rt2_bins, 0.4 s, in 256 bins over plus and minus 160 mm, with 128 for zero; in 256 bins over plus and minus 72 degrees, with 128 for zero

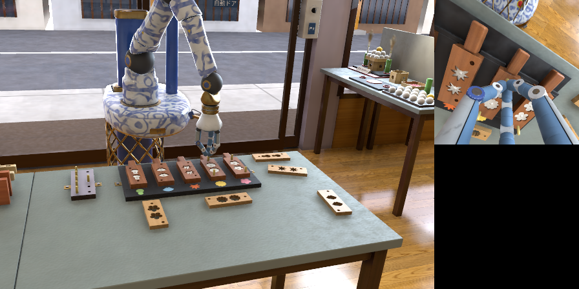R 376 191 67, 0 -1 -100, 0 100 -1, 0, tips 0 -7 147, 7 3 147, -5 4 146. Base. Camera 1715 -233 664, -88 30 -37, 30 95 5

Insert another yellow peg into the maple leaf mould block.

0 134 74 137 128 128 128 230 128 122 128 132 131 128 122 131 128 128 128 128
